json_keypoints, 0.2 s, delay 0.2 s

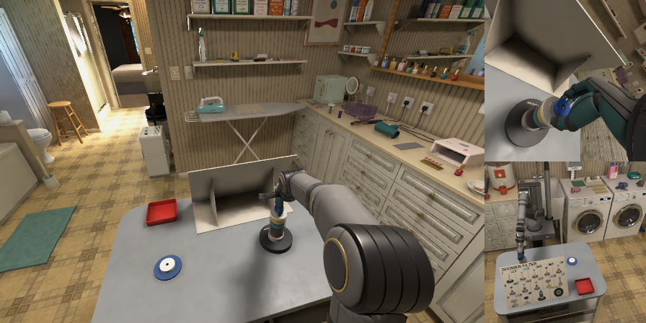R 537 -103 1021, -2 1 -100, 96 -29 -2, 34, tips 13 16 104, 18 62 106, 3 62 105. Base. Camera 27 139 1537, 84 -19 -51, -22 -98 0
{"arm": {"points": [539.4, -104.4, 1140.6, 511.3, -95.4, 1021.2, 563.0, -111.0, 1020.0], "thumb": [12.9, 15.7, 104.2], "index": [17.6, 62.2, 105.7], "middle": [3.2, 62.3, 104.8]}, "base": [0.0, 0.0, 0.000]}

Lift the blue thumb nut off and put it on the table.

{"arm": {"points": [538.9, -105.4, 1143.1, 530.3, -79.1, 1023.3, 546.5, -130.5, 1022.9], "thumb": [13.6, 15.6, 104.3], "index": [17.5, 62.0, 105.6], "middle": [3.2, 62.3, 104.7]}, "base": [0.0, -0.1, 0.000]}
